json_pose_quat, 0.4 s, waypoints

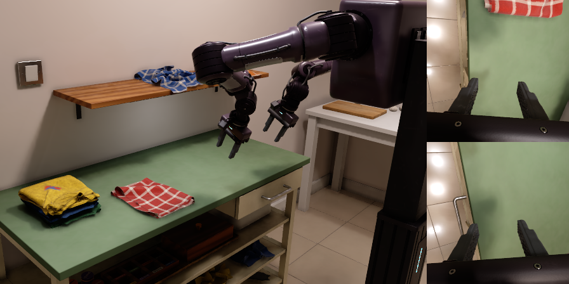R 483 -144 971, 42 7 -90, 91 -2 42, 55. L 484 127 970, 42 -6 -91, 91 1 42, 55. Base. Camera -453 1202 1492, 64 -69 -33, -72 -69 4
{"right": {"position": [0.483, -0.144, 0.971], "rotation": [0.127, 0.692, 0.689, 0.178], "gripper": 0.055}, "left": {"position": [0.484, 0.127, 0.970], "rotation": [0.174, 0.693, 0.688, 0.129], "gripper": 0.055}, "base": [0.000, 0.000, 0.000]}

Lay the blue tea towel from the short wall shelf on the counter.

{"right": {"position": [0.484, -0.143, 0.971], "rotation": [0.128, 0.691, 0.689, 0.177]}, "left": {"position": [0.484, 0.128, 0.970]}, "base": [-0.002, -0.019, 0.022]}
